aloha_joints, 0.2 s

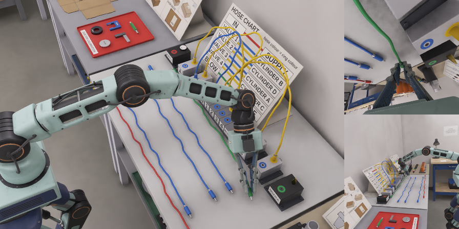R joints 8 70 -10 47 -34 70 -68, 645 -315 48, -17 -63 -76, 94 -33 6, 12. Torso joints 376. Base. Camera 149 -757 1121, 29 58 -76, 90 -44 0
[0.141, 1.214, -0.167, 0.827, -0.589, 1.218, -1.179, 0.09, 0.376, 0.000, 0.000, 0.000]

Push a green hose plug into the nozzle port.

[0.199, 1.125, -0.128, 0.876, -0.515, 1.183, -1.144, 0.00, 0.376, 0.000, 0.000, 0.000]
